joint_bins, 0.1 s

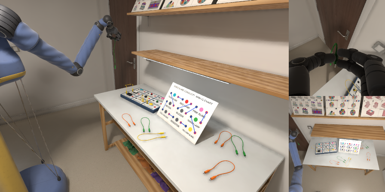R joints 47 2 18 104 37 -107 30, 956 -429 551, 75 14 -65, 18 -98 -1, 2, tips 0 -15 159, 15 9 160, -15 10 160. Torso joints 890. Base. Camera -551 -1195 691, 87 26 -42, 29 -96 1

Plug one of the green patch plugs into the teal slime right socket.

128 128 128 128 128 128 128 0 128 128 128 128 128 128 128 128 128 128 127 128 128
